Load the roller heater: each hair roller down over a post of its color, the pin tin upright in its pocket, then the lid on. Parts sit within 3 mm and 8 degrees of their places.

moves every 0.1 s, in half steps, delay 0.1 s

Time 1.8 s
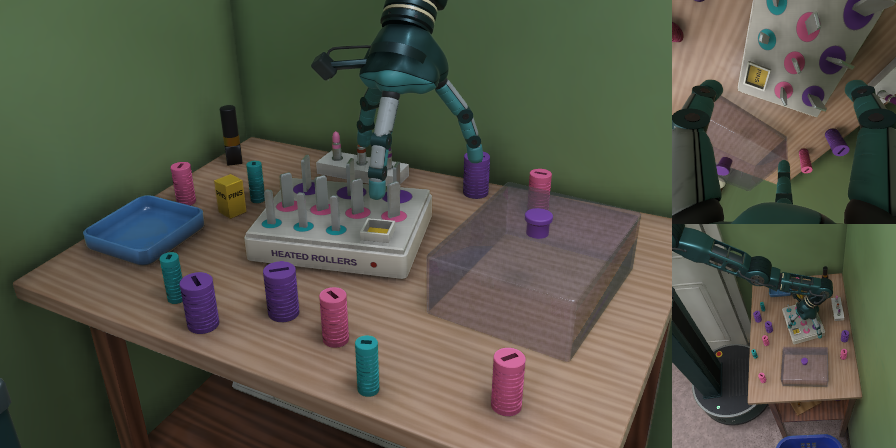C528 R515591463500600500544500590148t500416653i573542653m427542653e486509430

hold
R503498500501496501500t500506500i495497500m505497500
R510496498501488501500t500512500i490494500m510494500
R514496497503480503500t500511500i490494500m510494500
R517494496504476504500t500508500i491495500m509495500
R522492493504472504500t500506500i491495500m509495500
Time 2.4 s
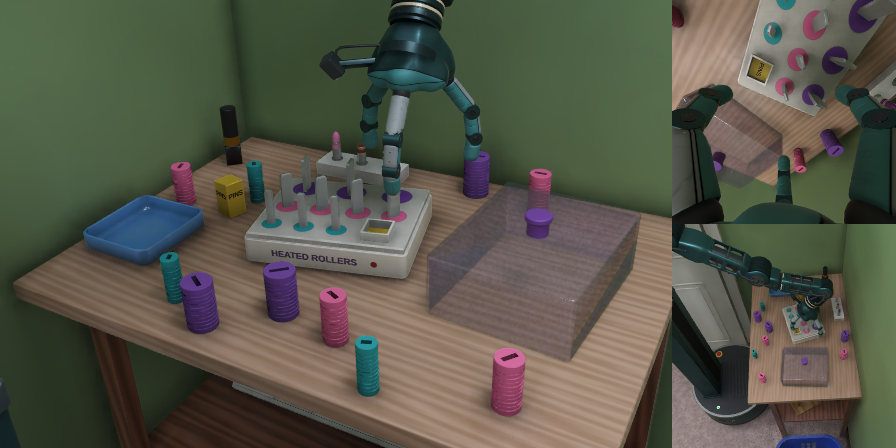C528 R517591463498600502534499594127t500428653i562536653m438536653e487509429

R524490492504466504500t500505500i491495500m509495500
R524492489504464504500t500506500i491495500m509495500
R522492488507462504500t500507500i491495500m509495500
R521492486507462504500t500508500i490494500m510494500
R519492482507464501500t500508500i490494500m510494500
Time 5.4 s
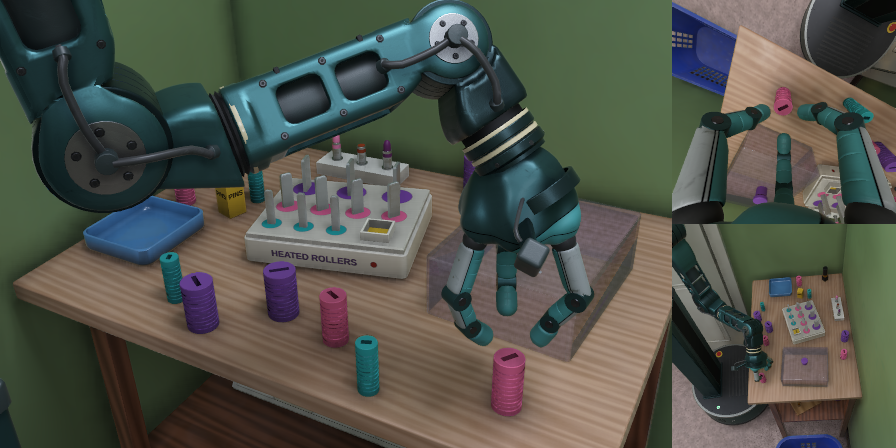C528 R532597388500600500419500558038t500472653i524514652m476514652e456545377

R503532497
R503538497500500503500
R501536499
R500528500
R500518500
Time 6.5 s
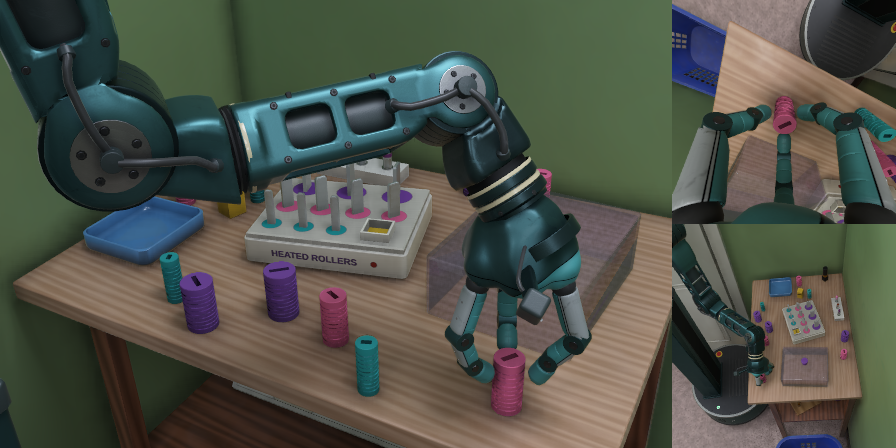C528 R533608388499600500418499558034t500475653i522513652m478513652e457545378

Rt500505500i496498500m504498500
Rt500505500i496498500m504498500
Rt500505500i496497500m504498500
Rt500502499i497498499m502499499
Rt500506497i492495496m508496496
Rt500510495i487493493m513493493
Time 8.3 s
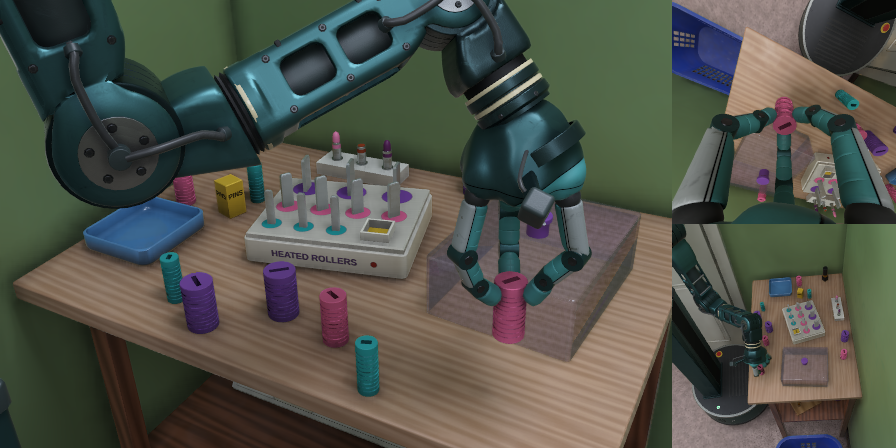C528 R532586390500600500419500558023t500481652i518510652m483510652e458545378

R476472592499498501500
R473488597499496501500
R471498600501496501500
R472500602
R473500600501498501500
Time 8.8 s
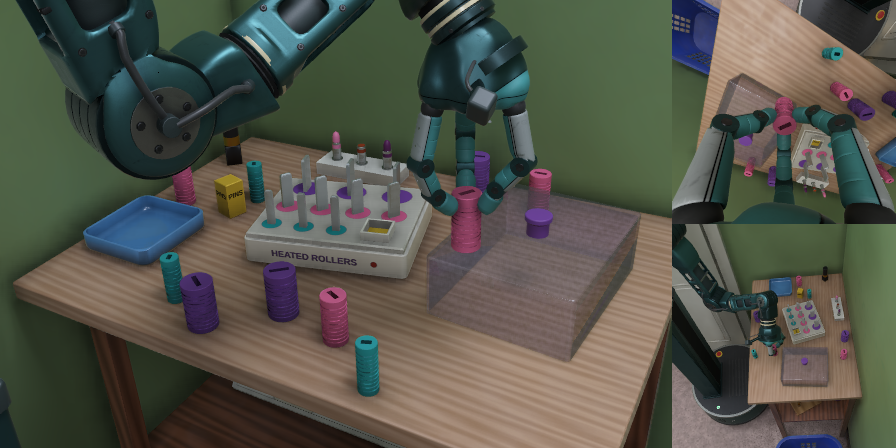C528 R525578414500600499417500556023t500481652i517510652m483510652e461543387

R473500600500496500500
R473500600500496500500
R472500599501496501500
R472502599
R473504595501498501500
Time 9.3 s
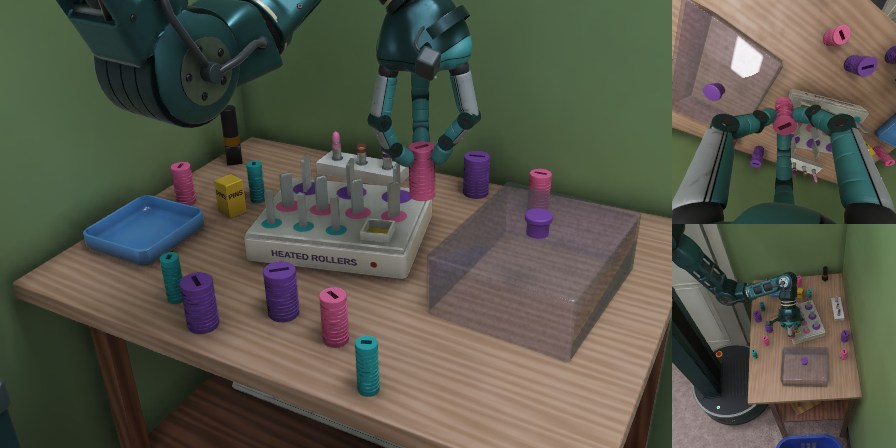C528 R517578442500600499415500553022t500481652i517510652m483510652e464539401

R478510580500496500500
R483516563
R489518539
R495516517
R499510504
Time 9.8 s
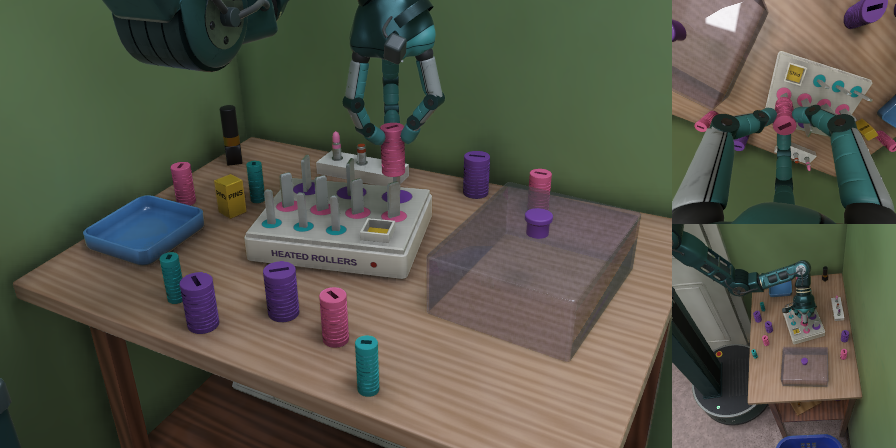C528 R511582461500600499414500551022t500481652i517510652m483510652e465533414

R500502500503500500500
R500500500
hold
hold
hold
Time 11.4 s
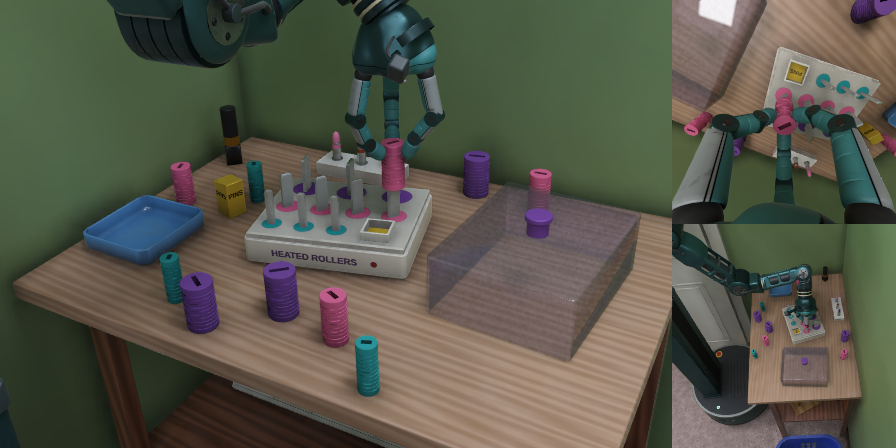C528 R512587462499600499413499550022t500481652i517510652m483510652e466533414

R500510500
R500510500
R500510500
R500510500
R500510500
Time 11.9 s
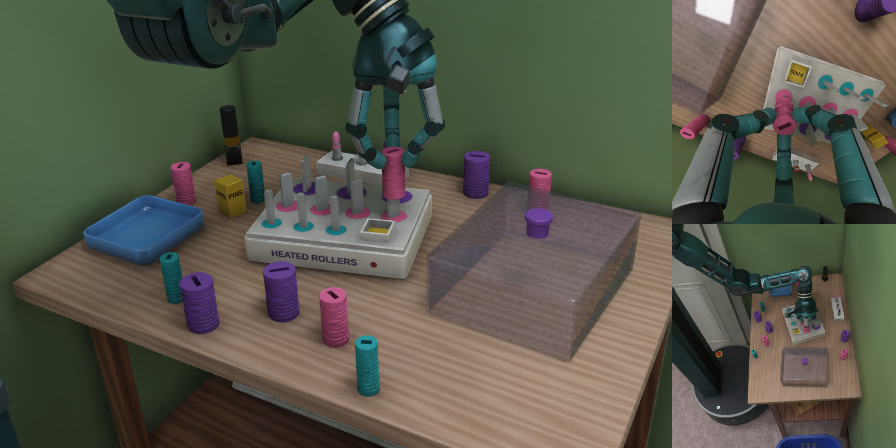C528 R512590462499600499413499550022t500481652i517510652m483510652e466533414

R500510500
R500510500
R500510500
R500510500
R500510500
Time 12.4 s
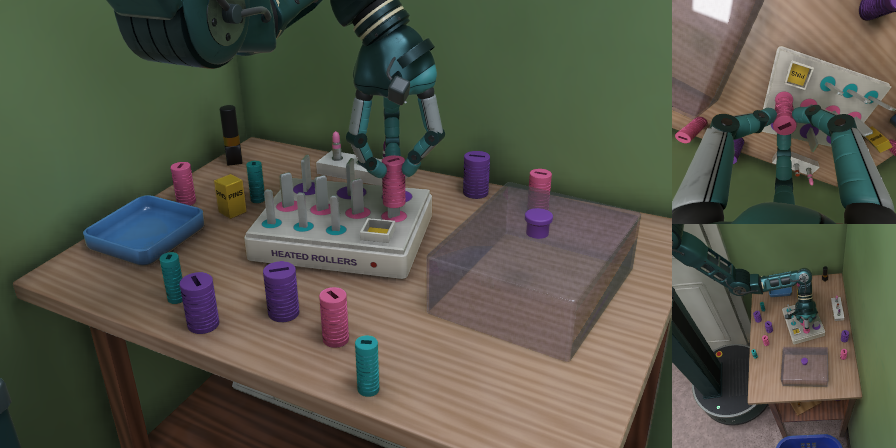C528 R512593462499600499413499550022t500481652i517510652m483510652e466533414

R500510500
R500510500
R500510500
R500510500
R500510500
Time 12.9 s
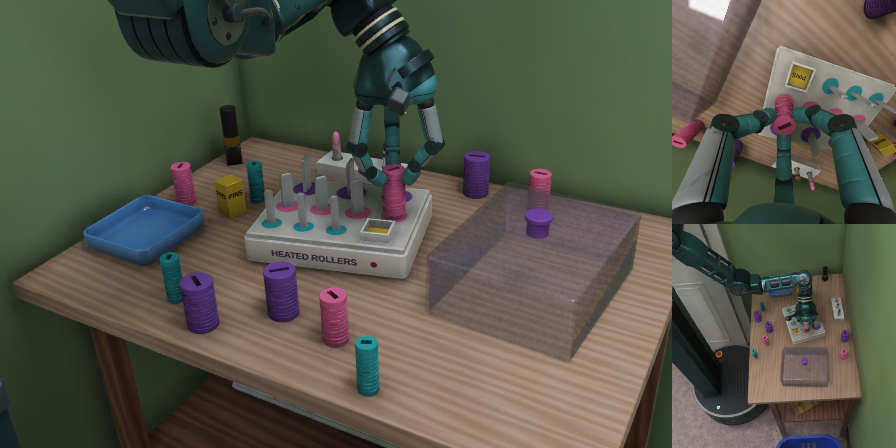C528 R512595462498600499413499550022t500481652i517510652m483510652e466532414

R500510500
R500506500
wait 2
Rt500505498i493496497m507496497
R500500500t500499500i499500500m501500500
R500498500i501500500m499500500
R500498500t500499500i501501500m499501500
R500494500t500498500i502501500m498501500
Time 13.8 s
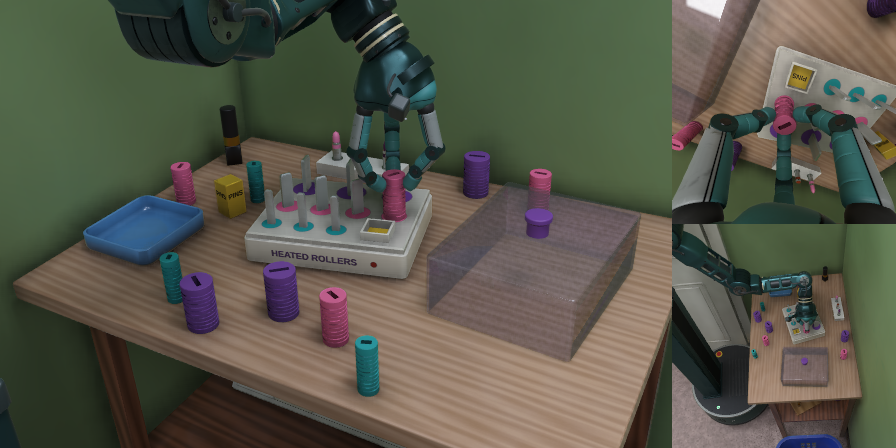C528 R512597462499600499413499550026t500480652i519511653m482511652e466532414

R500488500t500497500i502501500m498501500
R500482500t500491500i507504500m493504500
R500476497i506503500
R496470483499496501500
R493472466500490503500
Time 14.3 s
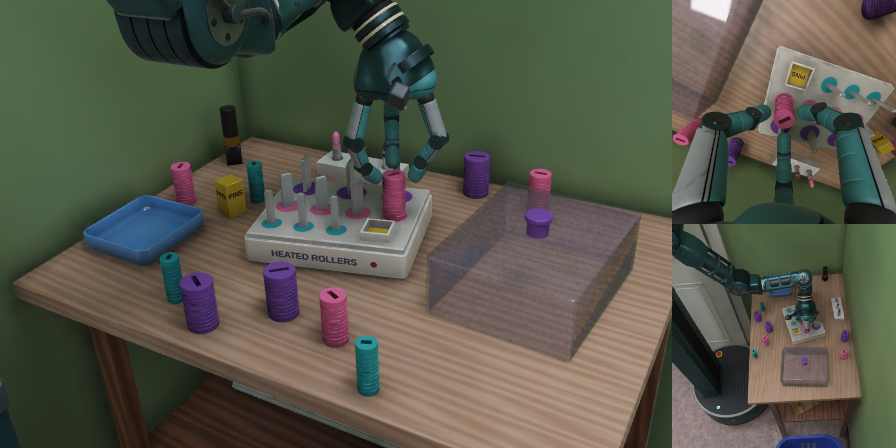C528 R512593462499600499413499550040t500471653i524514653m476514652e466533414

R490480442499484504500
R488488418499480507500
R486494409499476507500
R485498407499474507500
R486500409499476507500
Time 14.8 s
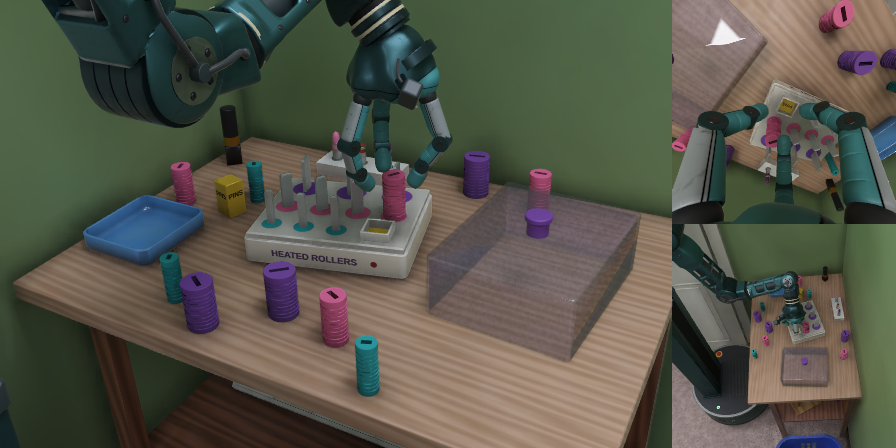C528 R509588445494600498407495536044t500470653i526515653m474515652e460541398

R486500409500476506500
R483502409500476506500
R483502409499476507500
R486502409499474507500
R486506409500476506500
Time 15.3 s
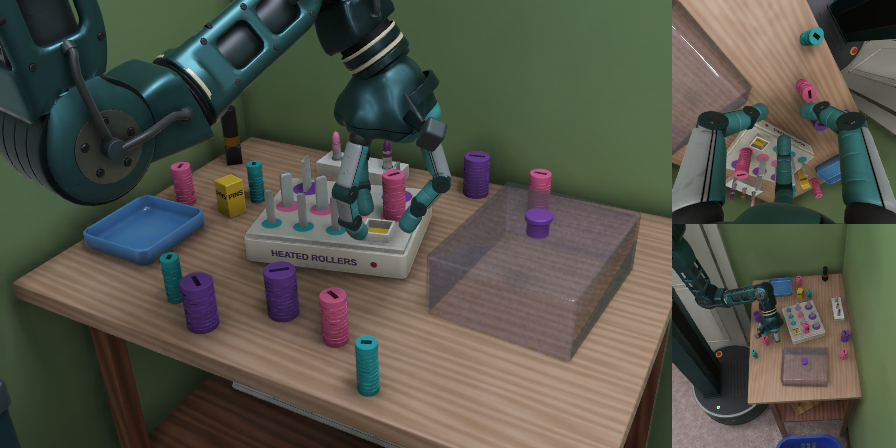C528 R505588419489599496401489513044t500470653i526515653m474515652e449546379

R486518411500478506500
R488532421500478506500
R490544442500484506500
R493548464500490503500
R496540483
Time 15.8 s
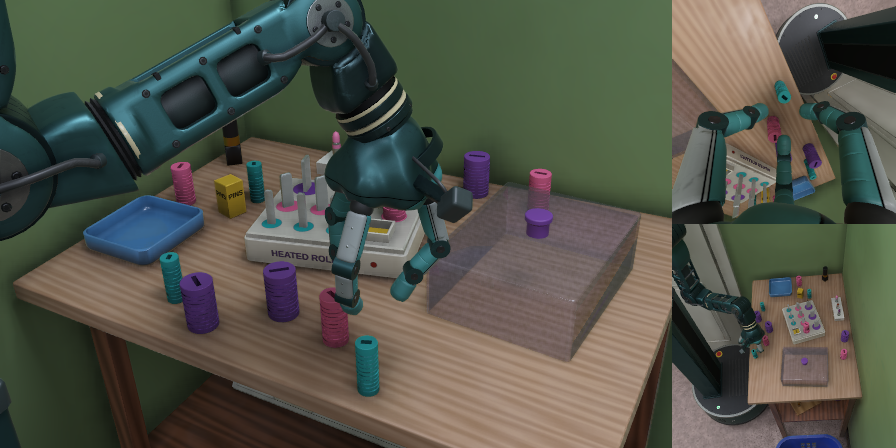C528 R501595397484598494402483493044t500470653i526515653m474515652e436546369

R500526494
R500512500
hold
hold
R500500500
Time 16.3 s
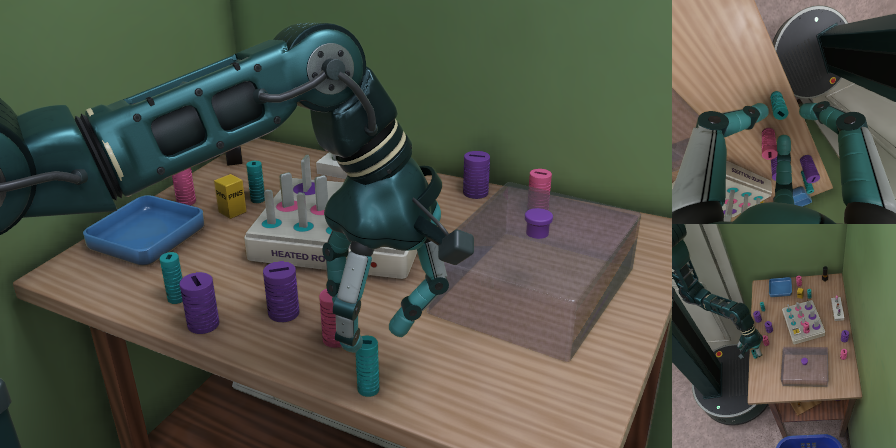C528 R501601395484598494402483491044t500470653i526515653m474515652e434545368

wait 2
R501512501t500505500i495497500m504498500
R501524501
R500528500t500505500m504498500
R500528500i497498499
R500522500t500505498i493496497m507496498
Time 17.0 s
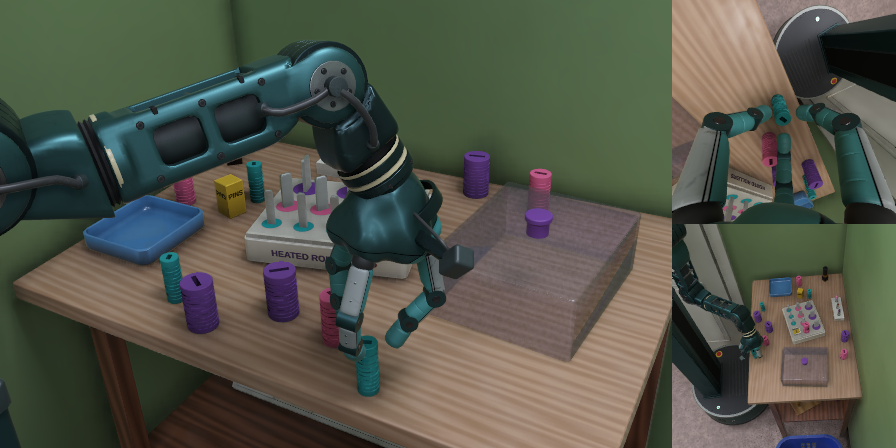C528 R501605395484598494402483491034t500475653i522513653m477513652e434545369

R500512500t500501500i498499500m501499500
R500506500i501501501
hold
hold
hold
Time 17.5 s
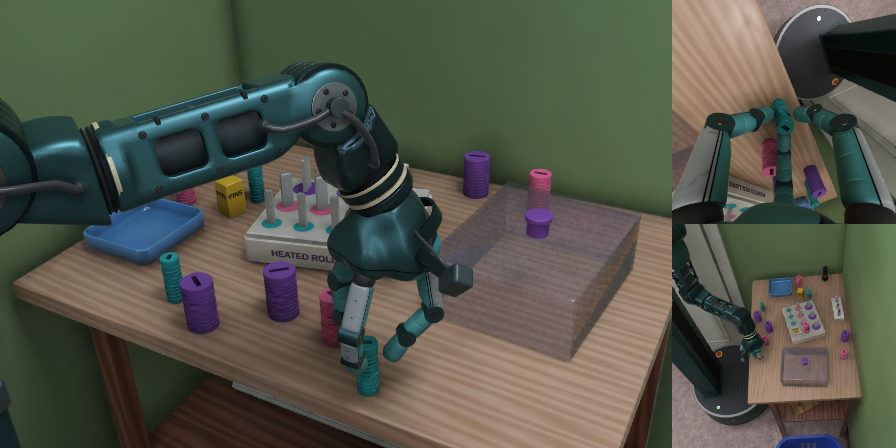C528 R501608395484598494402483491030t500477652i520512653m479512652e434545369

Rt500505500i495497500m504498500
Ri495497500
Rt500505500i495497500m504498500
Rt500505500i495497500m504498500
Rt500505500i495497500m504498500
Rt500502499i497498498m502499499
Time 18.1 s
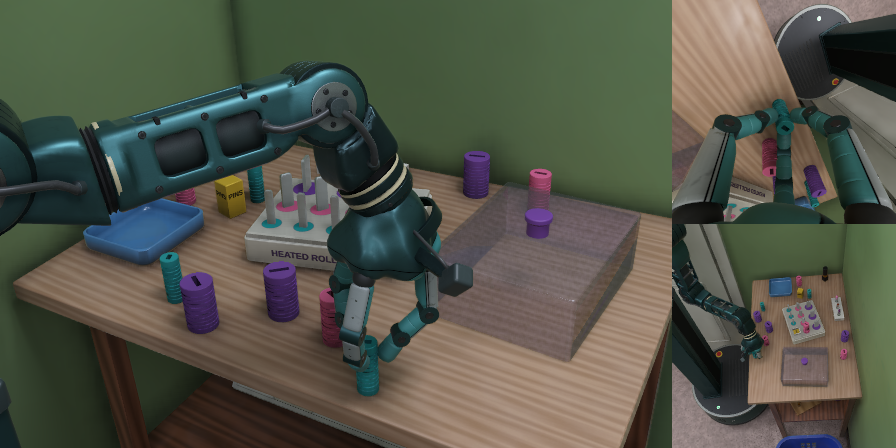C528 R501608395484598494402483491019t500483653i515509653m483510653e434545369

Rt500505497i492495495m507496496
Rt500509495i487493492m512493493
Rt500511495i486492492m514492493
hold
hold
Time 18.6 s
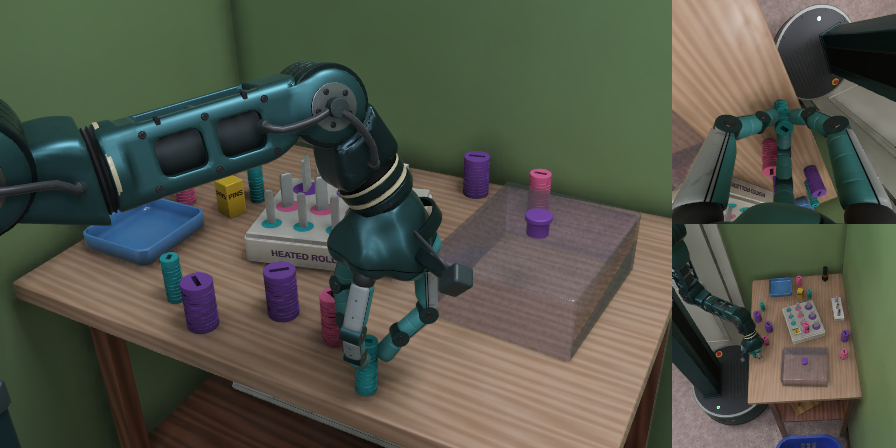C528 R501608395484598494402483491016t500484652i513508652m484509652e434545369

R500486500
R500468500
R500442500
R499420501
R498408509
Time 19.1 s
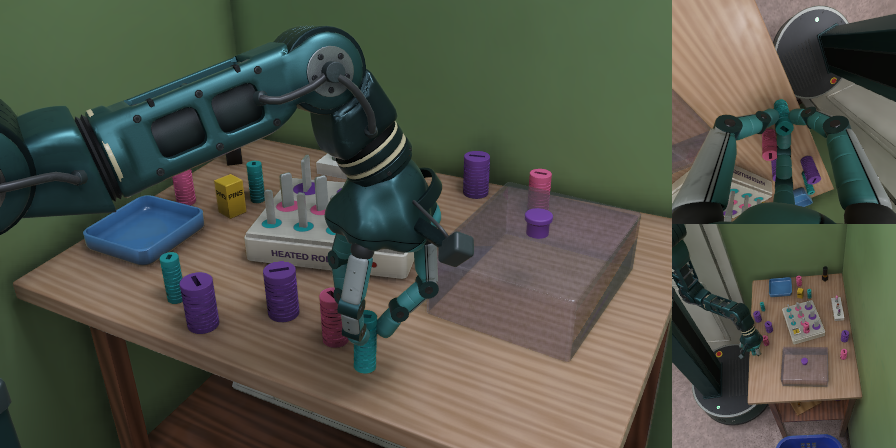C528 R501599395484599494402484491016t500484652i513508652m484509652e434545368

R495410520
R488426549499504501500
R481448574500506500500
R476472592500506500500
R475488599500506500500
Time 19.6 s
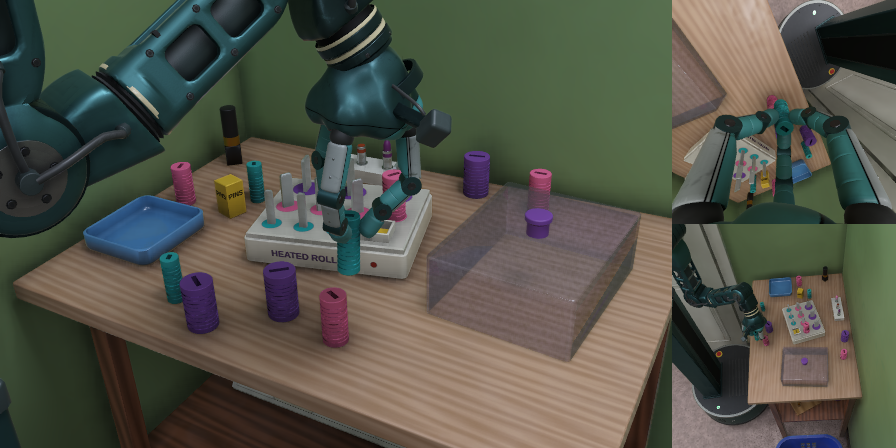C528 R498579408485599494401484494016t500484652i513508652m484509652e441546371

R472496602500506500500
R472500602501506501500
R473500600503506500500
R475500599501506499500
R475504599501506499500
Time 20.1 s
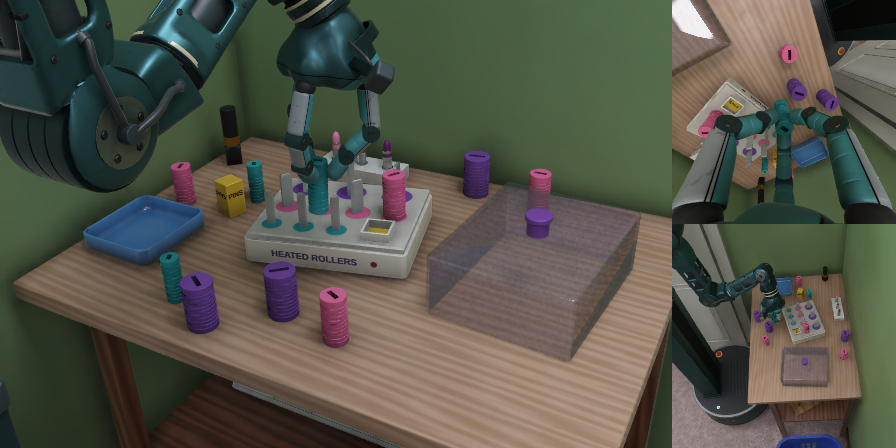C528 R490579435485599495401485499016t500484652i513508652m484509652e450545384

R475508596501506501500
R478514580501506501500
R483520560501504499500
R490522537501502499500
R495518514
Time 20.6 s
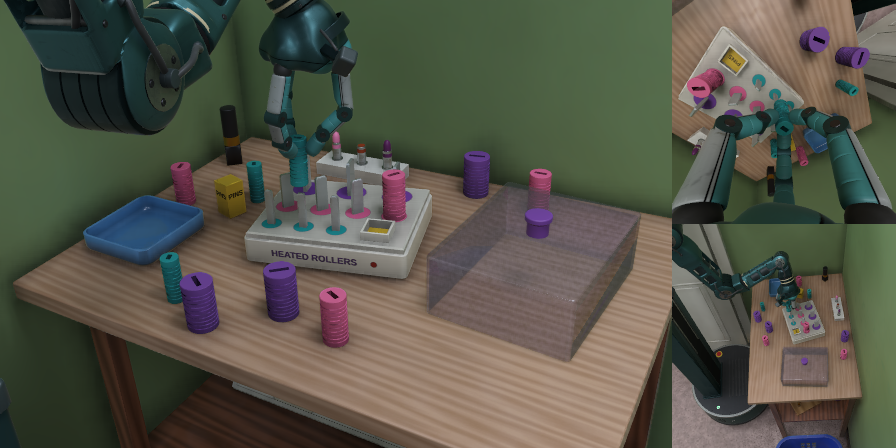C528 R483583457486599496401486504016t500484652i513508652m484509652e453541400

R499510504
hold
R501500499t500510495i487493493m513492493
hold
hold
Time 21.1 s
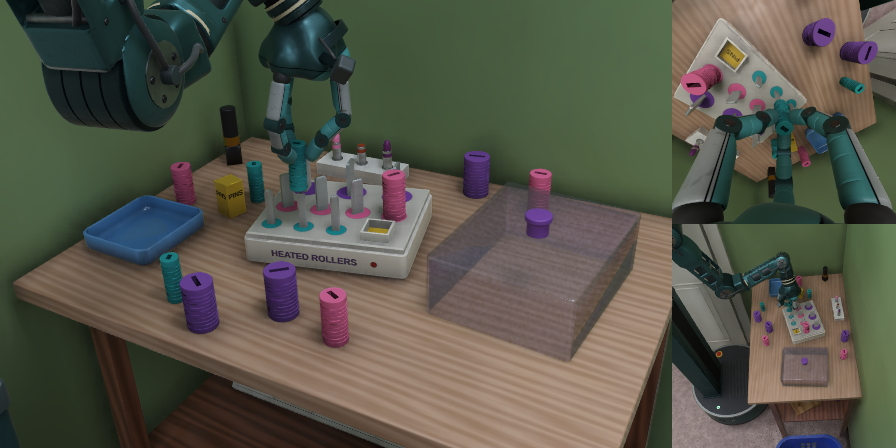C528 R483584458486599496401486504016t500484652i513508652m484509652e453541401

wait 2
R500502500501500499500
R500504497504500496500
R500506497504500496500
R500508500
R500510500
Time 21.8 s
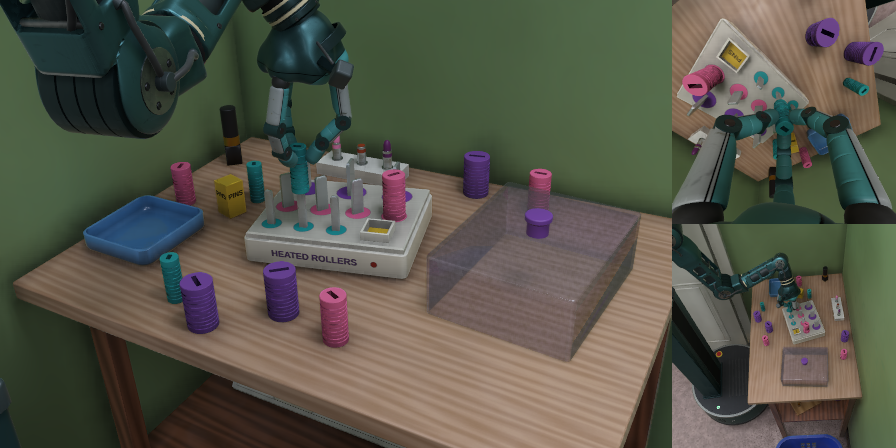C528 R483585458488599499401488504016t500484652i513508652m484509652e452542399

R500512500
R500512500
R500510500
R500510500
R500510500
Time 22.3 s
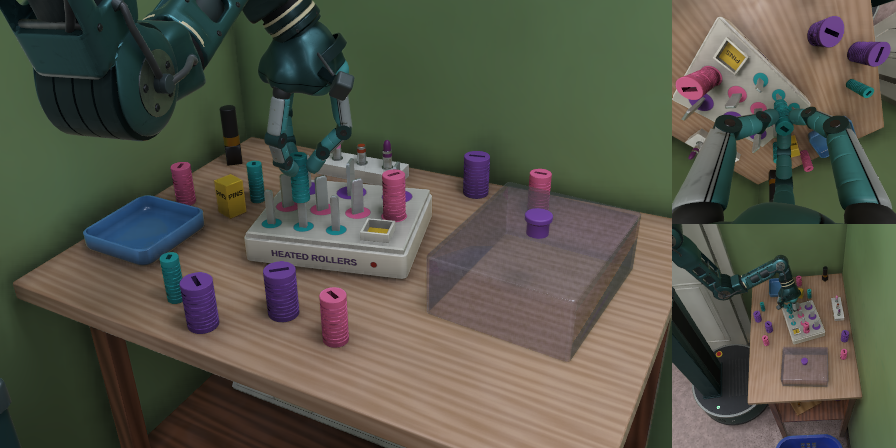C528 R483589458488599499401488504016t500484652i513508652m484509652e452542398

R500510500
R500510500
R500510500
R500510500
R500510500
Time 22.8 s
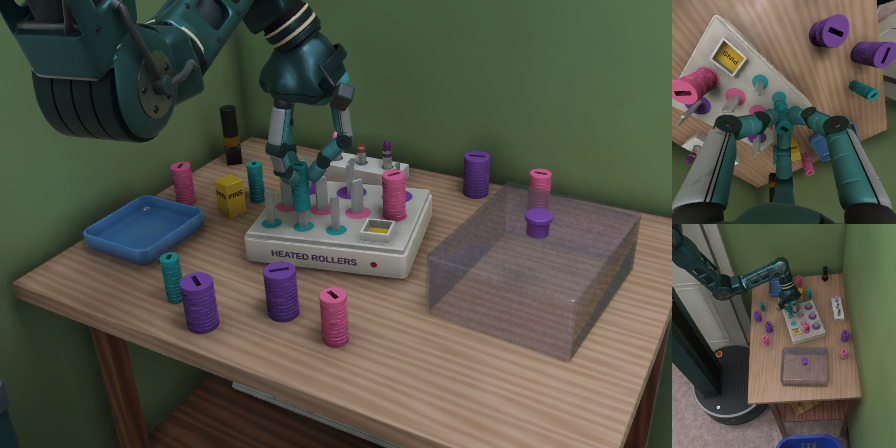C528 R483591458488599499401488504016t500484652i513508652m484509652e452542398

R500510500
R500510500i488494493m513491492
R500510500
R500510500
R500510500
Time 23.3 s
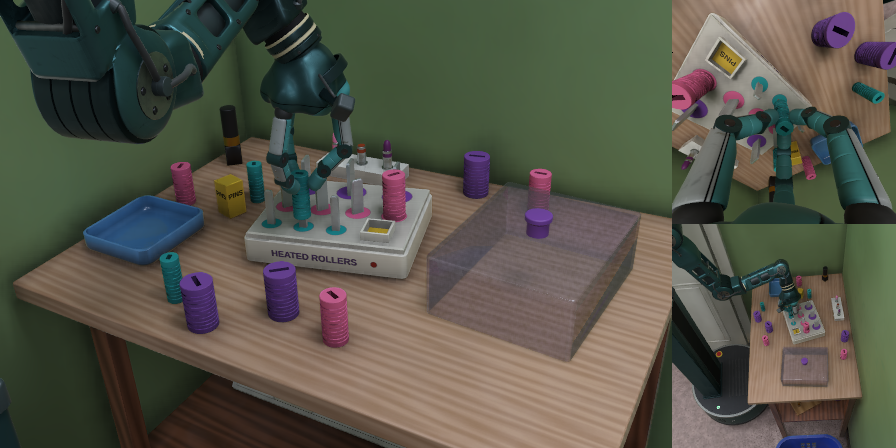C528 R483594458488599499401488504016t500484652i513508652m485509652e452542397

R500510500
R500510500t500507497i492496497m509494496
R500510500i492496497
R500510500i491496496m509494495
R500508500i491496496m509494495
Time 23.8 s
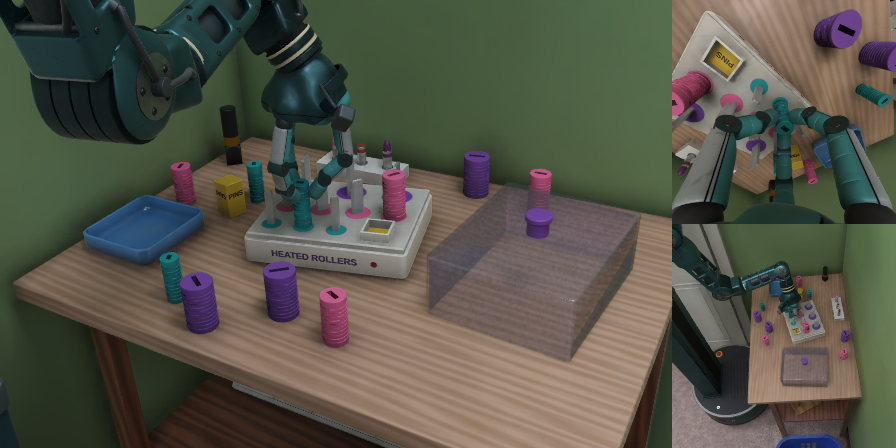C528 R483597458488599499401488504017t500484652i514508652m484509652e452542397

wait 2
Rt500506497i493497496m507495496
R500500500t500502499i497499499m503498499
R500498500t500499500i501500500m499500500
R500496500t500499500i501501500
R500494500t500498500i502501500m499501500
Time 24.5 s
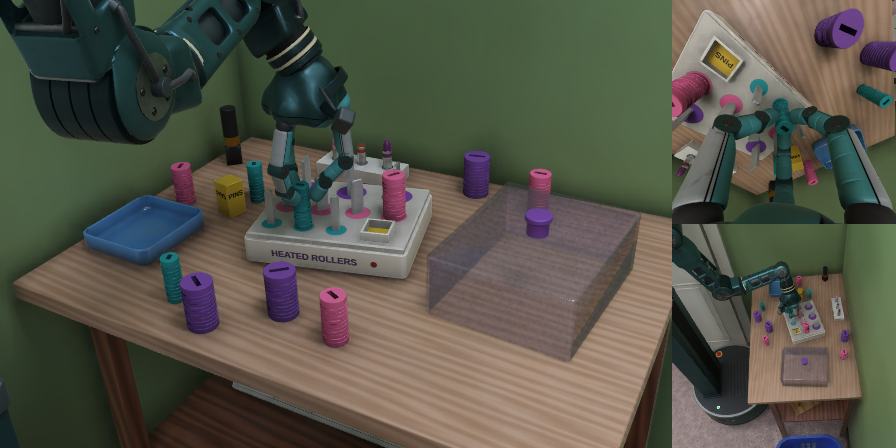C528 R483598458488599499401488504019t500482652i515509653m483510652e452542397

R500490500t500498500i502501500m498501500
R500480500t500494500i506503500m495503500
R500472494501502499500t500489500i510506500m490506500
R495470473500508497500m493504500
R489472447500514494500
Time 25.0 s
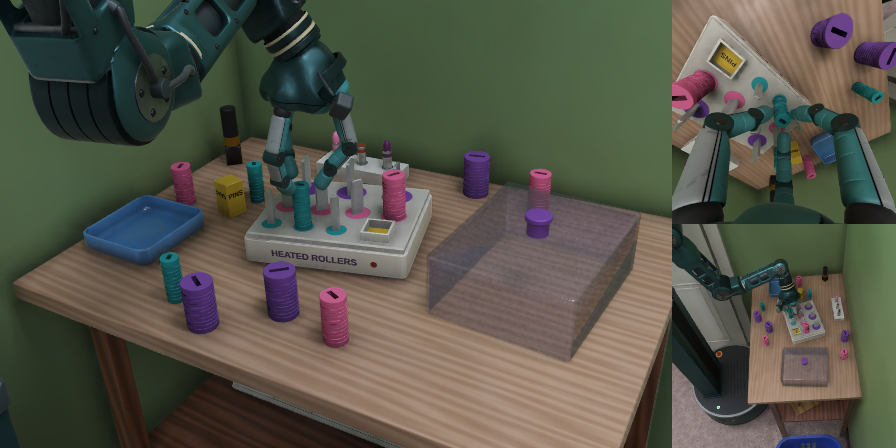C528 R483593457489599499401489505037t500473653i522513653m476514652e452542397

R484480426500518492500
R480494412498522490500
R480510409498522490500
R484526417498520490500
R490542440498516493500
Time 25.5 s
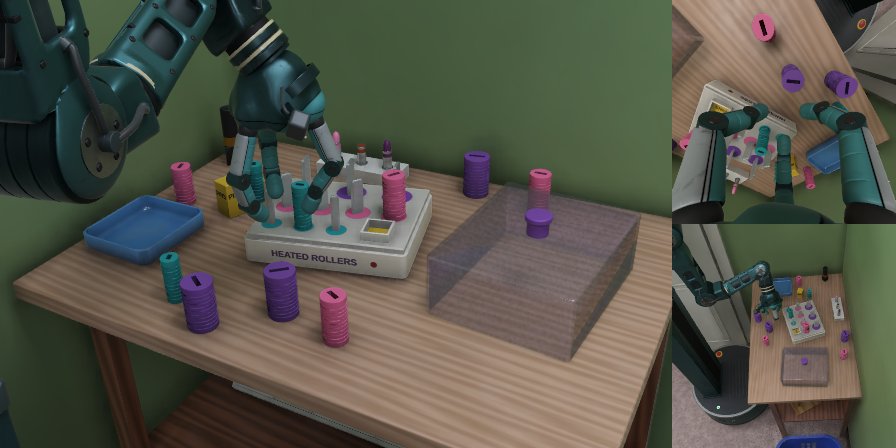C528 R479591435497600500403497524043t500470652i526515653m474515652e446546380

R493550464498510496500
R496542483
R500528494
R500514500
hold
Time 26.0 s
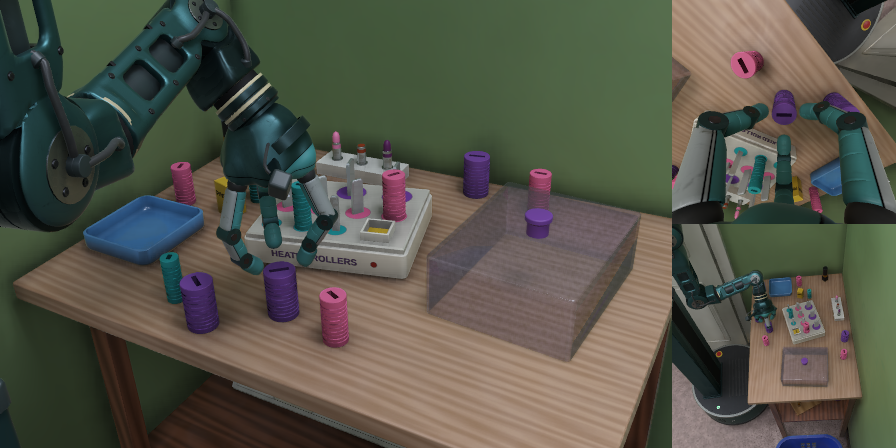C528 R478601428500600500404500530043t500470652i526515653m474515652e443546370

hold
hold
hold
R500510503
R500520503501502501500
R499526501
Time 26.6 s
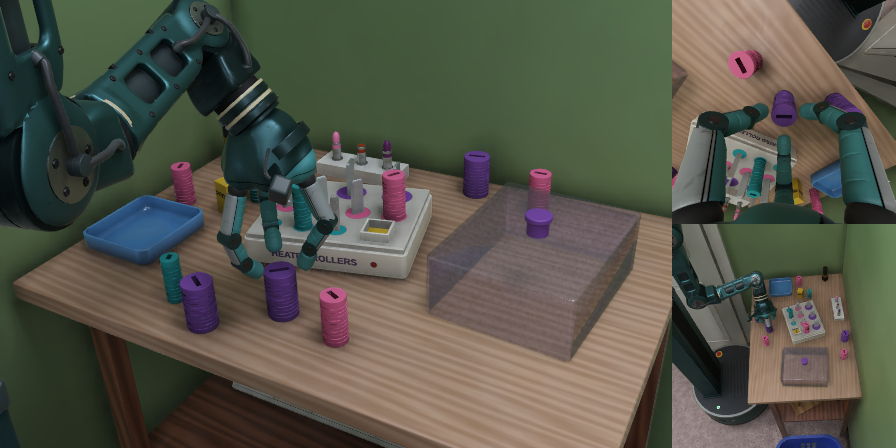C528 R478603428500600500405500530043t500470652i526515653m474515652e443546370

R500524500
R500518500
R500510500
R499504501
R500502500
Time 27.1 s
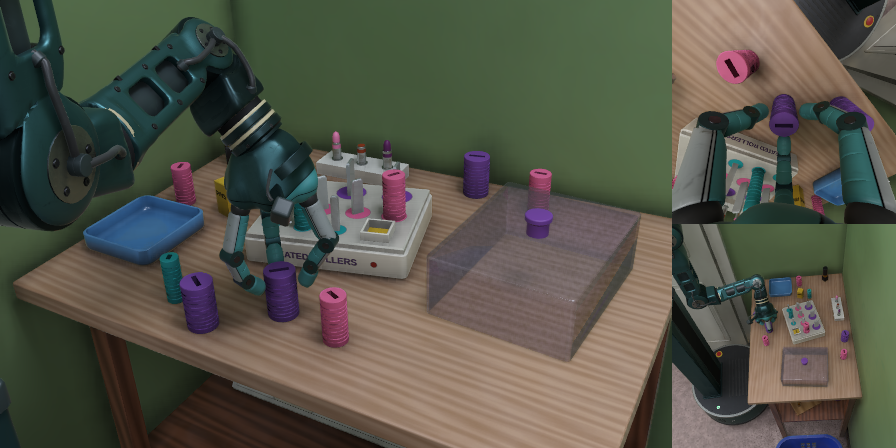C528 R478608428500600500405499530043t500470652i526515653m474515652e443546370

hold
R500500500
Rt500503500i497498500m502499500
Rt500505500i495497500m504498500
Rt500505500
Rt500505500i495497500m504498500
Rt500505500i495497500m504498500
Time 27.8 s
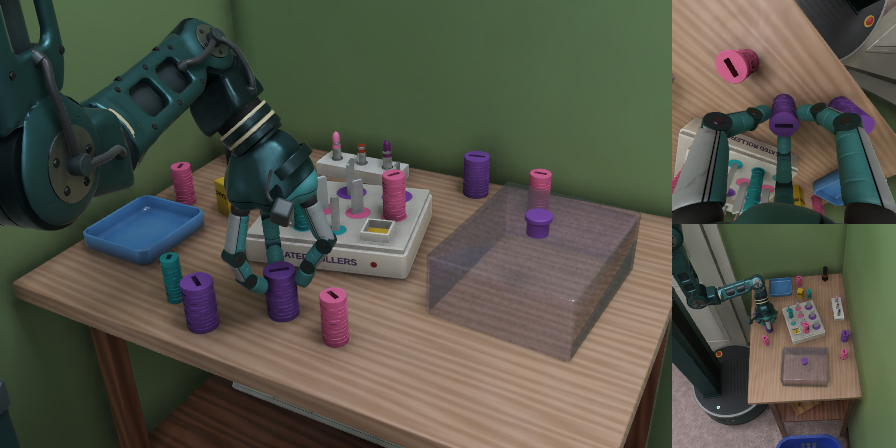C528 R478608428500600500405499530035t500474652i522513653m477513652e443546370

Rt500501500i498499500m501500500
Rt500504498i493496497m506497498
Rt500509496i488493494m511494495
Rt500512495i486492492m514492493
Rt500511495
hold
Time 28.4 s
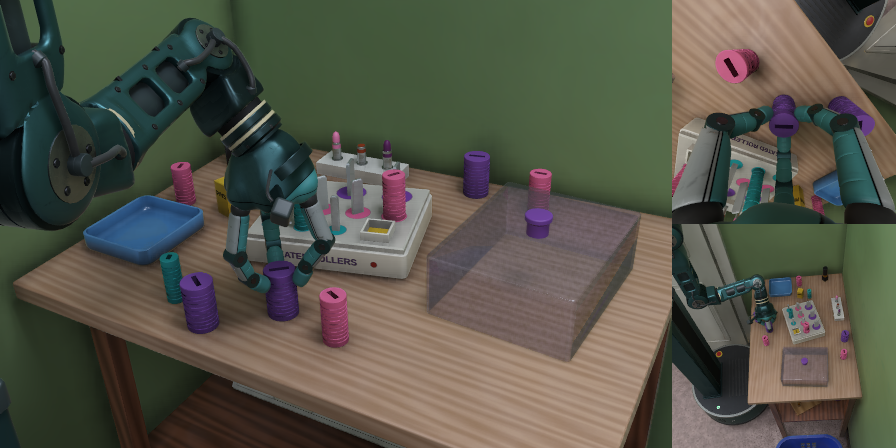C528 R478608429500600500405499530030t500477652i520511652m479512652e443546370

Ri487493494
hold
R500498500
R500486500
R500470500
R500442500
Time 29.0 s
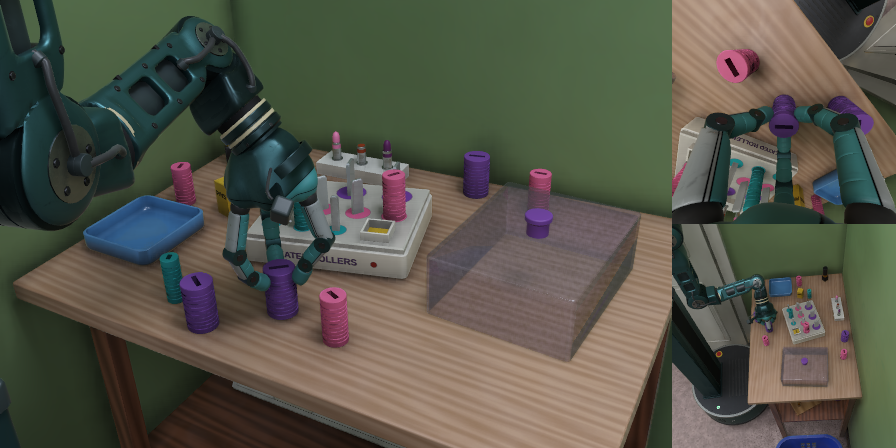C528 R478606429500600500405499530030t500477652i520511652m479512652e443546370

R501418501500498500500
R503408508500494500500
R508410518499490499500
R514430535499480499500
R521454549500470500500
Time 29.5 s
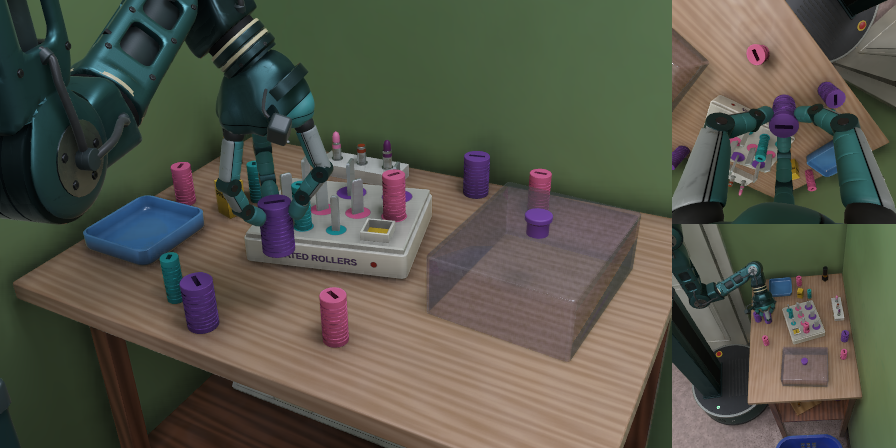C528 R479585430500600501404500526030t500477652i520511652m479512652e444546374

R524474557500466500500
R525486558500464500500
R524492557500464500500
R524496557500466500500
R522500558500466500500
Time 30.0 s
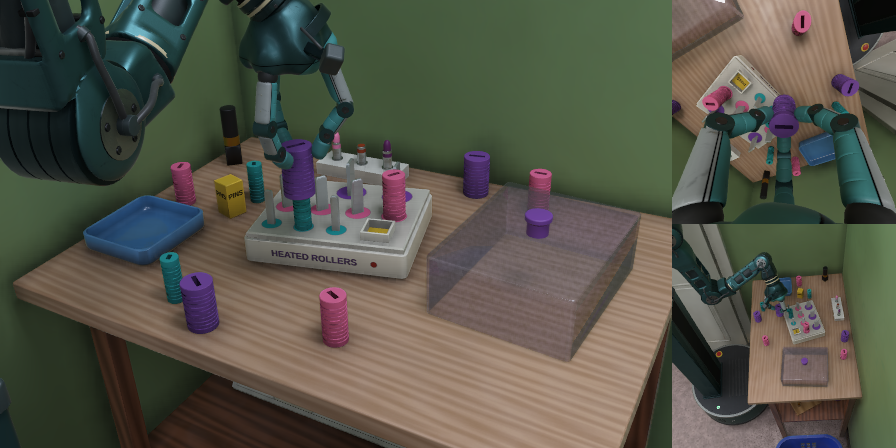C528 R485578445500600500400500495030t500477652i520511652m479512652e448545386

R522500558503464500500
R524500557503464500500
R524500557500466500500
R524500557500466500500
R524502557503466500500
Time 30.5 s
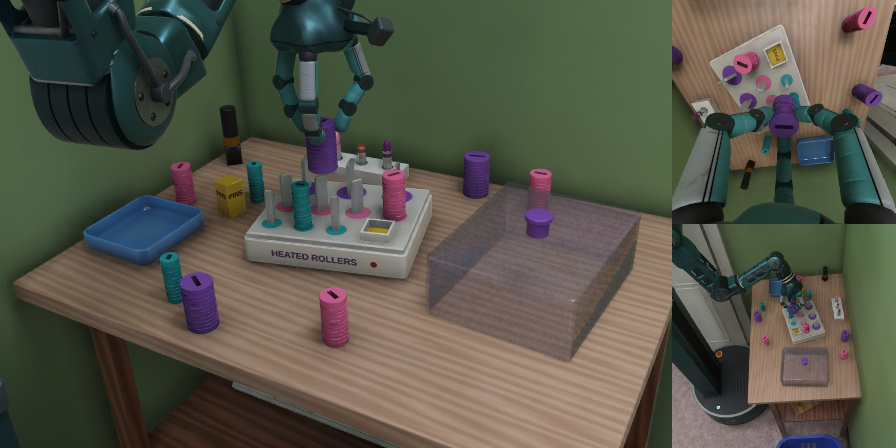C528 R491578461500600499407499462030t500477652i520511652m479512652e453542397

R522506556503466500500
R522508553501466499500
R519512547501470499500
R514518538501478501500
R509520522501486501500
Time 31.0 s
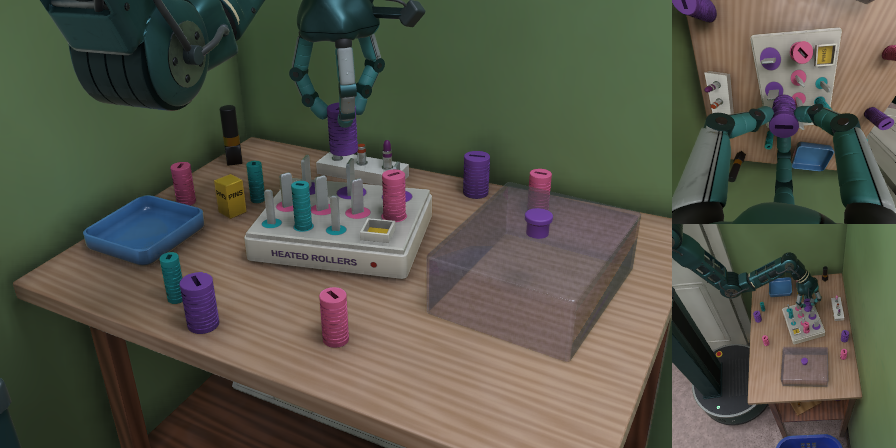C528 R497580476500600500424500435030t500477652i520511652m479512652e458538406

R506518511
R502510504501498499500
hold
hold
hold
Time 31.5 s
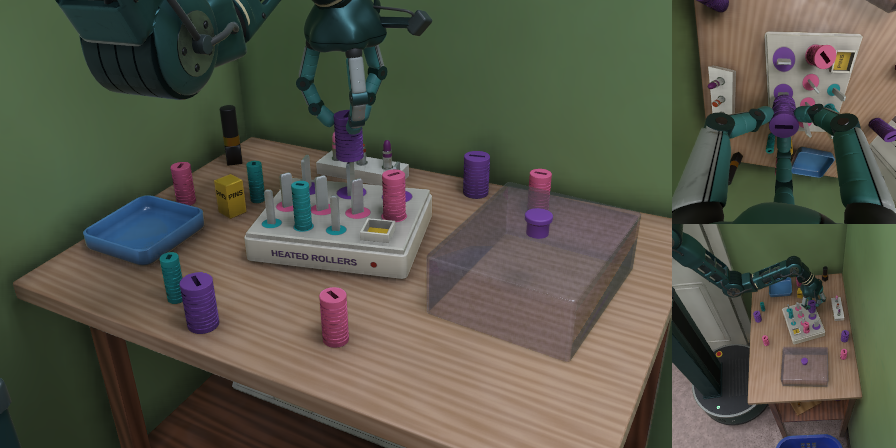C528 R498584480500600500429500430030t500477652i520511652m479512652e459537408

hold
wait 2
R500500500501498501500m513491494
R501504501503496503500
R501506501
R500508500501498501500m513491494
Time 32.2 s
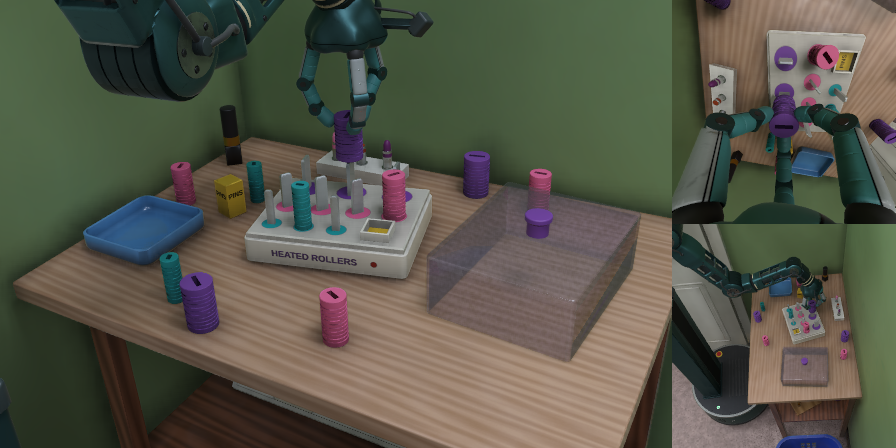C528 R498584480499600501430500429030t500477652i520511652m479512652e459537408

R500510500m513491494
R501512499m513491494
R501510499m513491494
R500510500m513491494
R500510500m513491494
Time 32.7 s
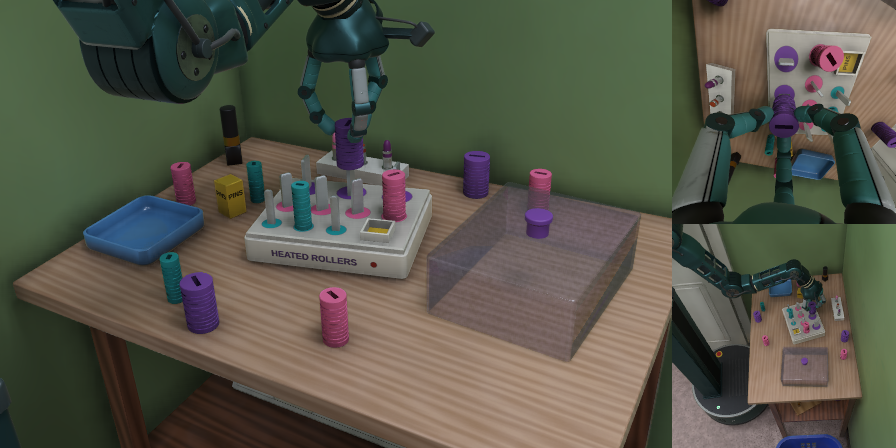C528 R499587480498600502430500428030t500477652i520511652m479512652e459538407

R500510500m513491494
R500510500m513491494
R500510500m513491494
R500510500m513491494
R500510500m513491494
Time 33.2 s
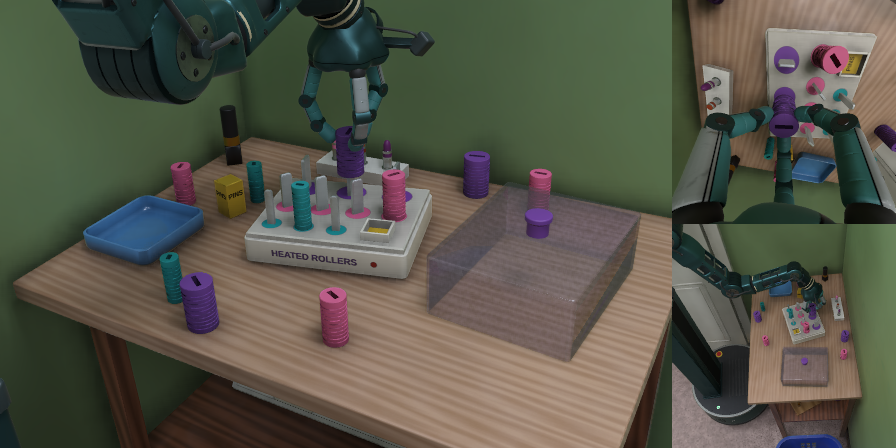C528 R499590480498600502430500428030t500477652i520511652m479512652e459538407

R500510500i488493495m513491494
R500510500m513491494
R500510500m513491493
R500510500m513491493
R500510500m513491493
